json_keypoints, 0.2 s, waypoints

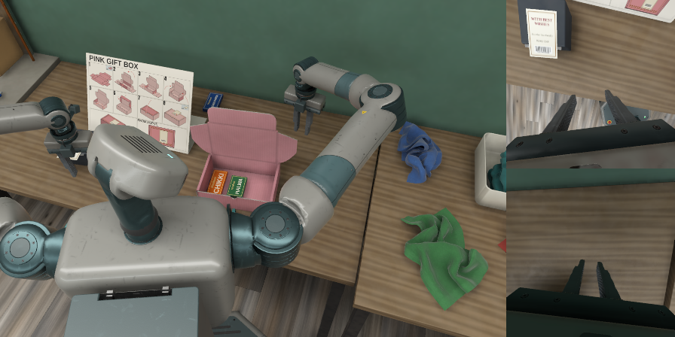R 679 -395 876, 1 0 -100, -53 -85 0, 30. L 512 317 922, 0 0 -100, -2 -100 0, 70. Base. Camera -341 -194 1972, 62 -1 -79, -6 -100 -3
{"right": {"points": [678.4, -395.5, 996.1, 692.2, -374.3, 876.2, 665.8, -416.5, 876.0]}, "left": {"points": [512.5, 317.4, 1041.8, 511.3, 272.3, 921.8, 513.4, 362.4, 921.9]}, "base": [0.0, 0.0, 0.000]}

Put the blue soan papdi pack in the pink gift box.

{"right": {"points": [677.7, -394.6, 996.1, 691.5, -373.5, 876.2, 665.1, -415.7, 876.1]}, "left": {"points": [512.8, 317.5, 1041.4, 511.5, 272.6, 921.4, 514.5, 362.7, 921.5]}, "base": [1.2, 0.4, 0.003]}
